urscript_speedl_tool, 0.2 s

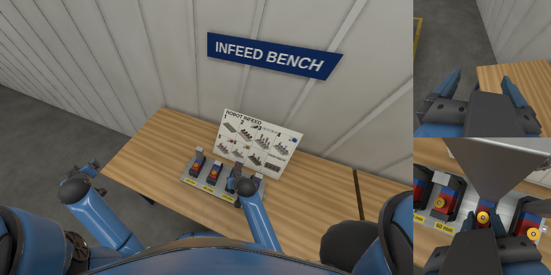R 141 764 304, -3 87 49, 100 0 6, 35. L -517 586 274, -56 60 57, 68 -5 73, 94. Base. Camera 851, 0 79 61, 100 0 0

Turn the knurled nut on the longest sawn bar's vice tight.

speedl(in_tool([0.001, -0.001, 0.002, 0.76, 0.00, -1.31]), a=5) # right
rq_move(161) # right
speedl(in_tool([0.000, 0.000, 0.000, 0.00, 0.00, 0.00]), a=5) # left
rq_move(0) # left
set_base([0.000, 0.000, 0.00])
